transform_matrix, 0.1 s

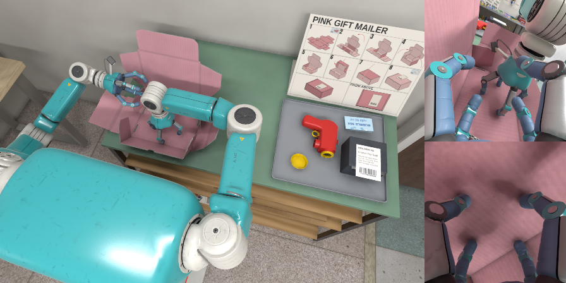R 395 34 835, 0 0 -100, -100 -4 0, 80, tips 0 -47 123, 47 0 123, 0 47 123, -46 0 123. L 454 132 957, 0 -99 -14, -37 -13 92, 64, tips 0 42 123, 42 0 123, 0 -36 123, -42 0 123. Base. Camera -16 -289 1723, 42 15 -90, 29 -96 -2
right matrix: 0.039 -0.999 -0.001 0.395 -0.999 -0.039 0.003 0.034 -0.003 0.001 -1.000 0.835; gripper: 0.080; thumb: 0.000 -0.047 0.123; index: 0.047 0.000 0.123; middle: 0.000 0.047 0.123; ring: -0.046 0.000 0.123
left matrix: 0.929 -0.370 0.002 0.454 -0.049 -0.128 -0.991 0.132 0.367 0.920 -0.137 0.957; gripper: 0.064; thumb: 0.000 0.042 0.123; index: 0.042 0.000 0.123; middle: 0.000 -0.036 0.123; ring: -0.042 0.000 0.123
base: 0.000 0.000 0.000

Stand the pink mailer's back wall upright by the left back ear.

right matrix: 0.038 -0.999 0.002 0.396 -0.999 -0.038 0.008 0.034 -0.007 -0.002 -1.000 0.823; index: 0.048 0.000 0.125; middle: 0.000 0.047 0.124; ring: -0.047 0.000 0.123
left matrix: 0.891 -0.452 0.030 0.439 -0.019 -0.104 -0.994 0.132 0.453 0.886 -0.101 0.943; gripper: 0.075; thumb: 0.000 0.041 0.123; middle: 0.000 -0.046 0.123
